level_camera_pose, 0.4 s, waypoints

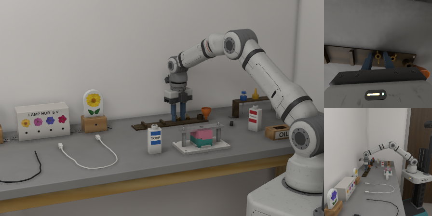R 64 595 1954, 0 100 0, 84 -1 54, 32. Base. Camera 613, 0 27 96, 100 1 0
R516649739500600500584499554032 B500500500

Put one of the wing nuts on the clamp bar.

R516649739501600500584499554000
